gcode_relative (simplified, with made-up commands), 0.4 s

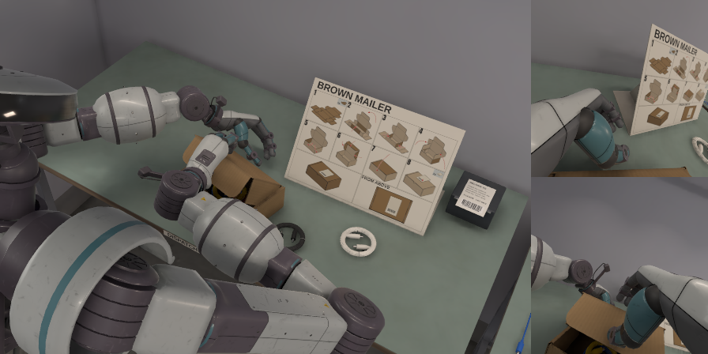R 625 20 996, 58 22 -79, 82 -11 57, 56, tips 21 19 153, 30 96 154, 6 96 155. L 818 -5 867, -20 -74 -64, -97 8 21, 37, tips 21 -29 153, 29 -87 154, 6 -87 154. Base. Camera -244 -621 2053, 60 34 -72, 53 -85 3

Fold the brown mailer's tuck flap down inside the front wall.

T1 G91 G1 X0.6 Y-2.7 Z-15.7 A0.8 B-10.0 C-3.3 S55.6
T2 G91 G1 X-4.7 Y0.6 Z-0.3 A0.0 B0.0 C0.0 S37.5
